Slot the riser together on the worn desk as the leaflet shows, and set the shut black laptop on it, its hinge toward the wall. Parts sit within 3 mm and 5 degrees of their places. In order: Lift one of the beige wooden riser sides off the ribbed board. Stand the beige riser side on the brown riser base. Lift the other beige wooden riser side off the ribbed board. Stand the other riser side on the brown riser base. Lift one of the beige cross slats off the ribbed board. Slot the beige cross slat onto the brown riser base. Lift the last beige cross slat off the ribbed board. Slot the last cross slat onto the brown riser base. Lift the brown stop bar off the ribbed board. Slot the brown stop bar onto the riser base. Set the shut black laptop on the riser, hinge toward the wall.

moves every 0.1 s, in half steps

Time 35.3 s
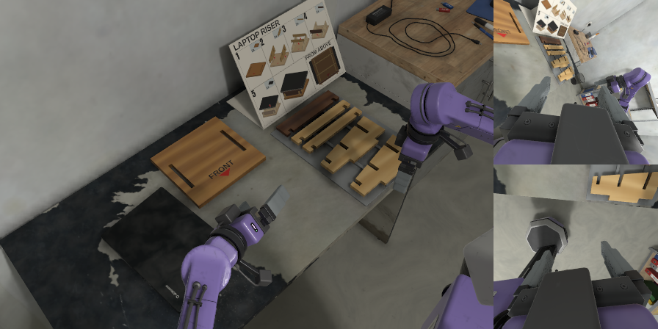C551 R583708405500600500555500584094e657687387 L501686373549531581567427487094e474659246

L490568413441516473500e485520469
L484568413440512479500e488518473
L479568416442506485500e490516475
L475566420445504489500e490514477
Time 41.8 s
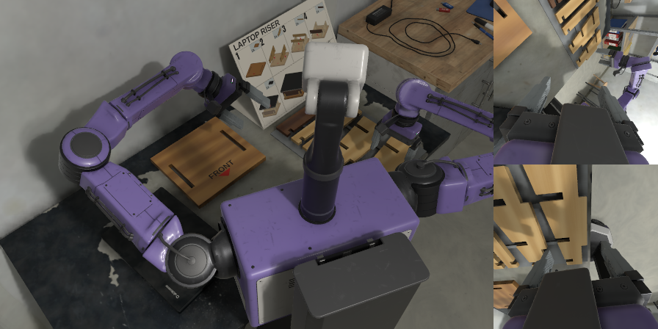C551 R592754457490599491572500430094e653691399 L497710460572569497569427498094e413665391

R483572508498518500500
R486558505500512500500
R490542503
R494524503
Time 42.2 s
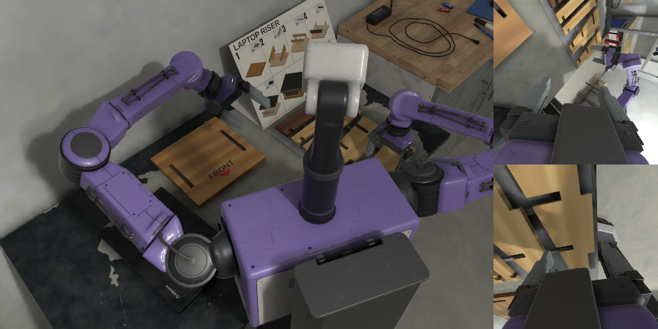C551 R590764458490599491567500425094e652692403 L497710460572569497569427498094e413665391

hold
hold
hold
hold
R500510500
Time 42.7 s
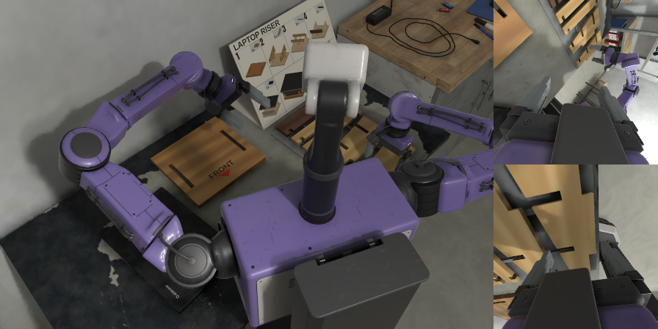C551 R590765458490599491566500425094e652692404 L497710460572569497569427498094e413665391

R500520500
R500536500
R500542500
R500540500
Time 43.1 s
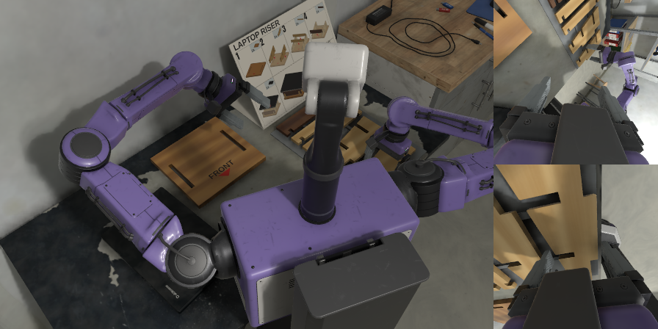C551 R590770458490599491566500425094e652693405 L497710460572569497569427498094e413665391

R500530500
R500518500
hold
hold
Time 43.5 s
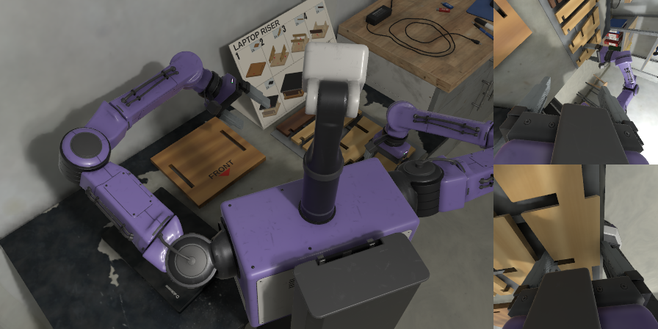C551 R590773458490599491566500425094e652694406 L497710460572569497569427498094e413665391

hold
R500498500500500500460
R500498500500500500460
R500500500500500500490
R500500500500500500490
R500500500500500500490
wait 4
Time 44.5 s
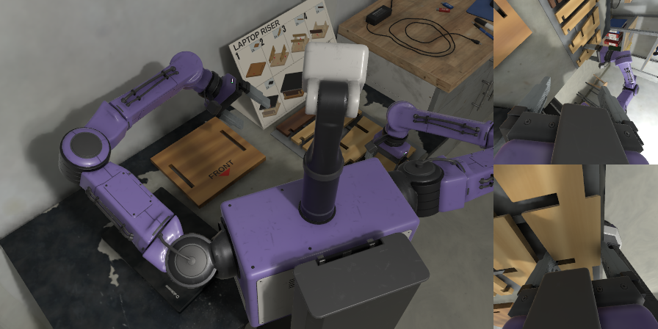C551 R590773458490599491566500425086e652694406 L497710460572569497569427498094e413665391

R500488498 L500500500500500500460
R496472498500500502500 L500500502500500500460
R488442499500498504500 L501500506500500500468
R476416500503494506500 L501500508
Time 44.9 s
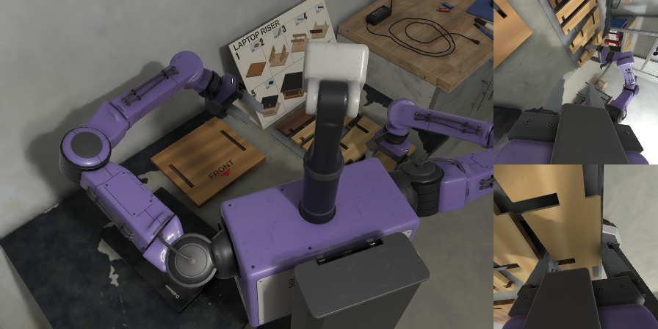C551 R589768458489599491567501426086e652693404 L497710461572569497569428498042e413665391

R458392500505488510500 L501500510
R444378499507486513500 L501500510
R434372498507482515500 L501500512
R428372498508480517500 L501500512
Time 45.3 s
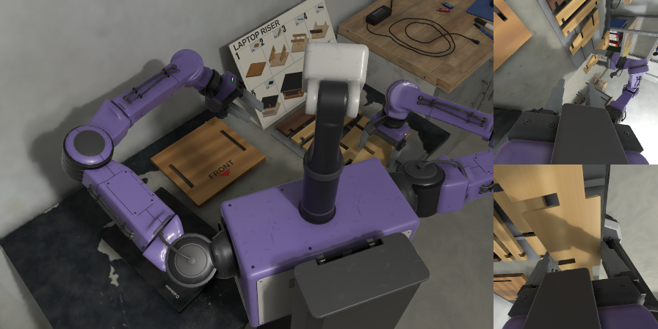C551 R581751458483598494571508430086e652693405 L497710462572569497569428498042e414665392

R415388497508476521500 L501500514
R403410496510474523500 L499500514
R387436496513470529500 L499500514
R375456495515468531500 L501500512
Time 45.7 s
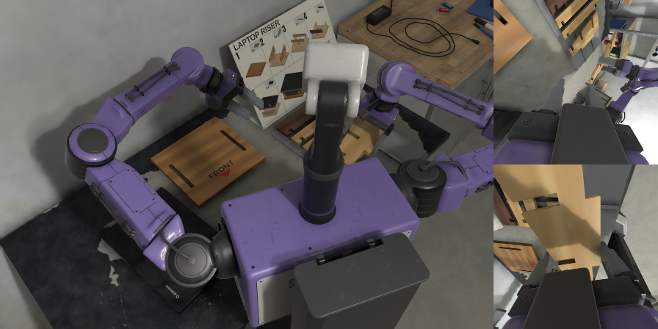C551 R566735458472596496579520442086e650693412 L497710465572569497569427498042e415666394

R369468495515464533500 L501500512
R365474494515464535500 L501500510
R365476494515464535500e458516572 L501502508500502500500e504500504
R365474494517464537500e454522572 Le503504506
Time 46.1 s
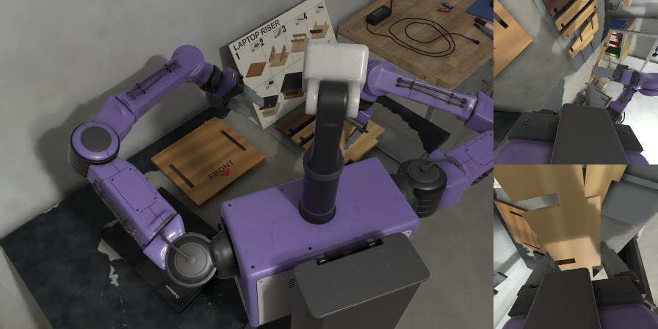C551 R545730457456590496583539461086e644695424 L497710466572569497569427498042e417666395

R365474494517464537500
R365474492517466537500 L500500502
R367474492515466535500
R373474493515468533500
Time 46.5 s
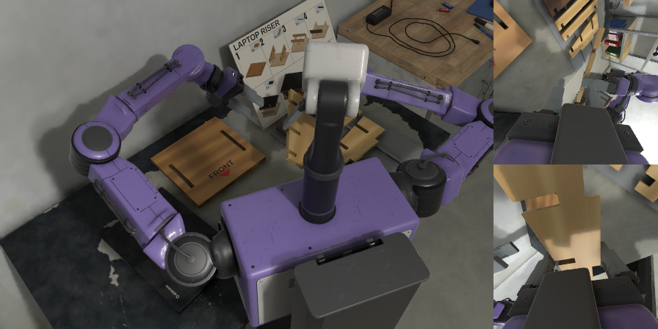C551 R523726456440580493580558482086e635699436 L498710467572569497569427497042e417666396

R395478493512472527500e442526553
R421484495510480521500e453524538
R453490496507488513500
hold
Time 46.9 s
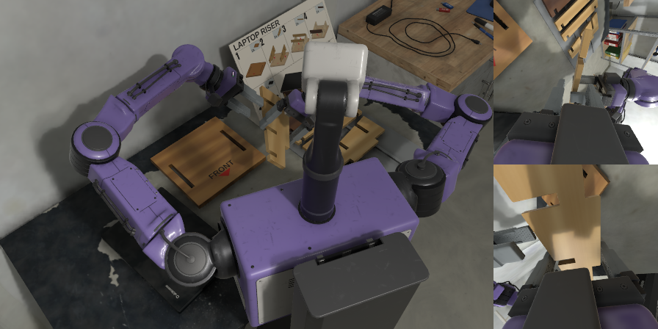C551 R508723455432573489573568496086e626702444 L497711467572569497569427497042e417666396

hold
hold
hold
L516514499
L532530497500498500500
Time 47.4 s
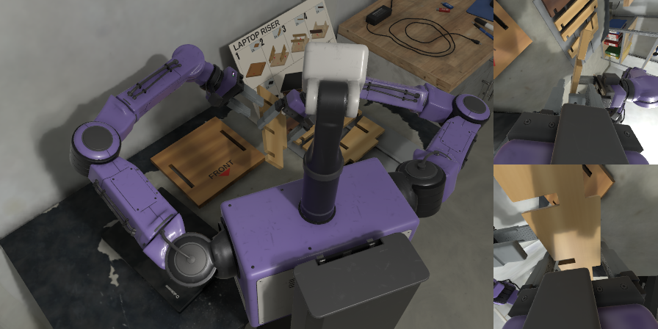C551 R508723455431572489572569497086e625702444 L498711467572569497569427497042e417666396

L548544496
L554550497500498500488
L550548498
L542540496
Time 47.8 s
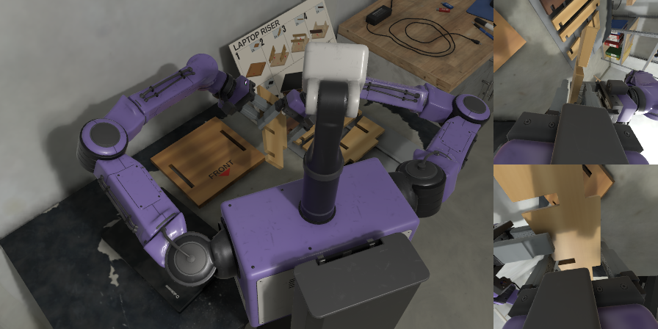C551 R508723455431572489572569497086e625702444 L506718467572569497569428498030e420668399

L526524498
hold
hold
hold
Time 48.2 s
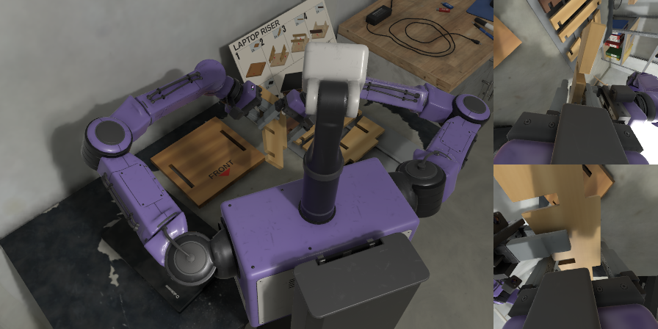C551 R508723455431572489572569497086e625702444 L509721466572569497569428498030e421668401

hold
L500500500500500500470
hold
hold
hold
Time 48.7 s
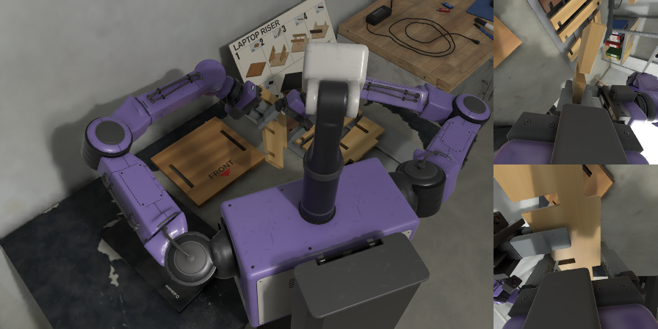C551 R508723455431572489572569497086e625702444 L509722466572569497569428498016e421668401

hold
hold
R500500500500500500510
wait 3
R506494499
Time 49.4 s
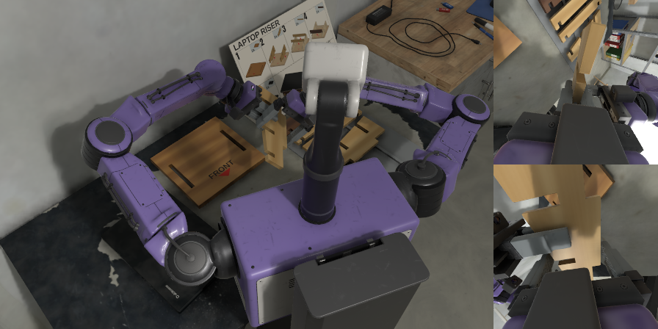C551 R508723455431572489572569497094e625702444 L509722466572569497569428498016e421668401

R516484501
R533474505500502498500 L494498499500498502500
R551470512498504496500 L482498498499494506500
R568484520495512490500 L458498498495488512500
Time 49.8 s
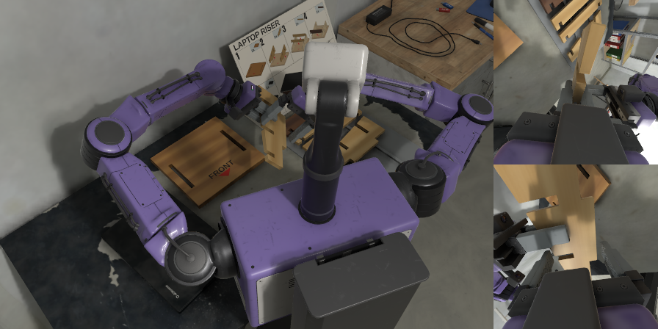C551 R513720456432573490573568496094e630699440 L508722466571570498570429499016e420667399

R579512527490520483500 L430498498492480521500
R583542533488526475500 L405502498490474529500
R586564539485532469500e531500467 L391506497489470533500e486456455
R588576541485534467500 L383520496487468535500e488460457
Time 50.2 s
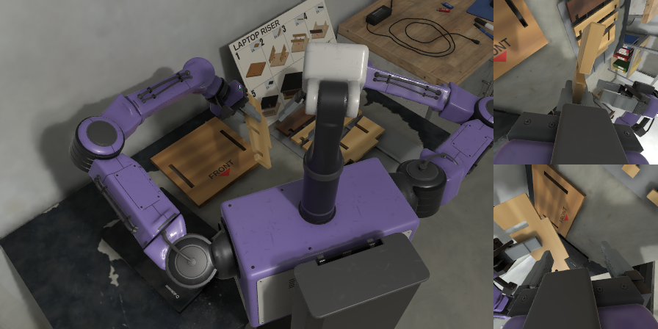C551 R525724461439579493579559482094e635698435 L495722466561579503578439511016e419661394

R590580540485536465500 L381536496487466537500e491468465
R590580540485536465500 L379552497485466537500
R592580538485536465500 L379564495485466537500
R592580538485536465500 L377572495485466537500
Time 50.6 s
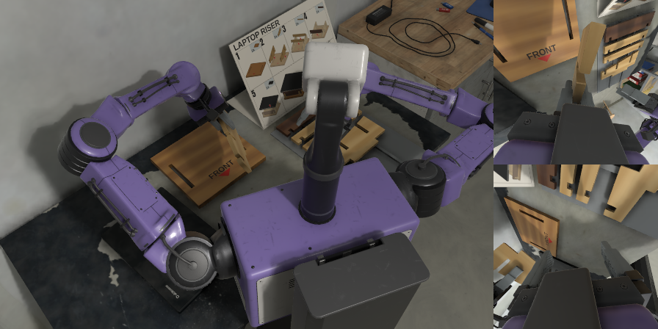C551 R540738467454589497583541461094e639698431 L476729466543590507585457531016e417657389

R592580538485536465500 L377574495487466537500
R590578538485536465500 L377576495487468539500e512488501
R590578538485536467500 L377576493487468539500e515492509
R588578537485534467500 L379574493487468537500e517496515
